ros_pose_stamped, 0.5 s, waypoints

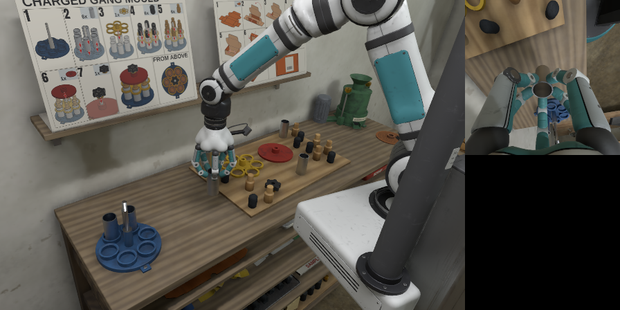R 457 289 160, 0 -1 -100, -57 82 -1, 31, tips 0 -24 145, 23 -8 145, 14 19 145, -14 19 146, -22 -8 145. Base. Camera -305 629 723, 76 -40 -52, -42 -90 7
pose: {position: {x: 0.4567, y: 0.2891, z: 0.1595}, orientation: {x: 0.297, y: -0.955, z: 0.004, w: 0.003}}
gripper: {position: 0.0313}
thumb: {thumb_x: 0.0000, thumb_y: -0.0237, thumb_z: 0.1453}
index: {index_x: 0.0229, index_y: -0.0076, index_z: 0.1452}
middle: {middle_x: 0.0141, middle_y: 0.0188, middle_z: 0.1450}
ring: {ring_x: -0.0139, ring_y: 0.0193, ring_z: 0.1455}
little: {little_x: -0.0224, little_y: -0.0077, little_z: 0.1451}
base: {forward: 0.0000, left: 0.0000, turn_left: 0.000}

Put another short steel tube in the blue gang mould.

pose: {position: {x: 0.4239, y: 0.4733, z: 0.1400}, orientation: {x: 0.205, y: -0.979, z: -0.002, w: 0.002}}
gripper: {position: 0.0169}
thumb: {thumb_x: 0.0000, thumb_y: -0.0168, thumb_z: 0.1423}
index: {index_x: 0.0128, index_y: -0.0044, index_z: 0.1403}
middle: {middle_x: 0.0083, middle_y: 0.0112, middle_z: 0.1406}
ring: {ring_x: -0.0076, ring_y: 0.0100, ring_z: 0.1405}
little: {little_x: -0.0127, little_y: -0.0043, little_z: 0.1402}
base: {forward: -0.0001, left: -0.0001, turn_left: 0.000}
